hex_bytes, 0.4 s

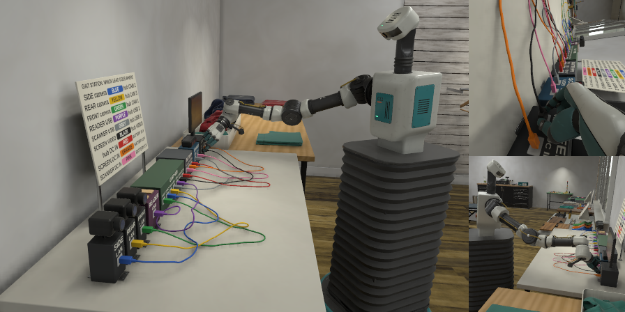R -129 473 1712, -66 75 -3, 0 -3 -100, 3, tips 19 37 122, 15 66 126, 7 45 62, -10 43 56, -22 42 51. Base. Camera 1325, 1 28 96, 100 -2 0

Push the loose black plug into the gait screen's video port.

8588407B47FF808801FFF8008008008008008008008008008008008008008008008077FA801
